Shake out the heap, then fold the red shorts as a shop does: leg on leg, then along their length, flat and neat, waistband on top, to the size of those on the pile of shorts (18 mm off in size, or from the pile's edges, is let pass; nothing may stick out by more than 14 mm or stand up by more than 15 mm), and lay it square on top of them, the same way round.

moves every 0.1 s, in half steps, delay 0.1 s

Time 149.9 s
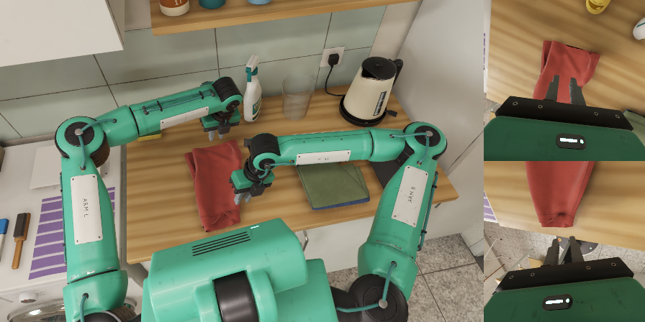C556 R496717361474596488588529538022e605664369 L474711417480597510591515538022e410646361

R476448484512498474500 L466448464490498479500
R474450483510498475500e422432514 L468450467491498481500e446490475
R476456484509500479500 L472456471493500482500
R480464486507500483500 L479464476494500487500
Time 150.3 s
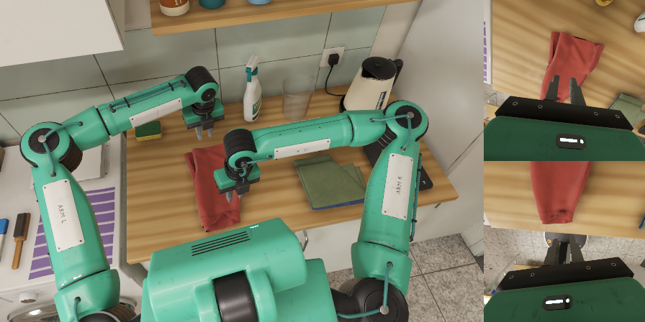C556 R491707358492600496591509540022e589650373 L467700410494600503592504538022e395644355

R486474491506500489500 L486478483495498491500
R493484495505500493500 L492486491
R499492496 L498494494499500498500
L502496496
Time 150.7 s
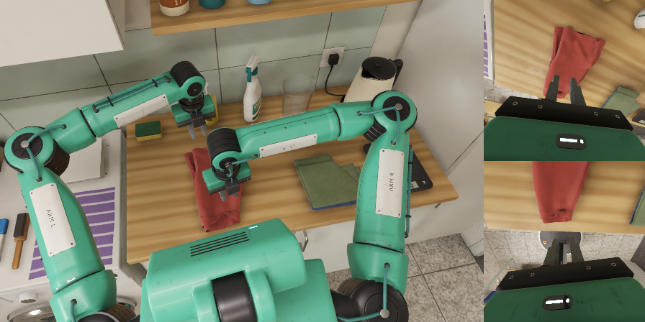C556 R488702357500600500591500540022e580642373 L464696407500600501592500539022e389643352

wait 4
R502498499
L503498497
R502500499
R502500499
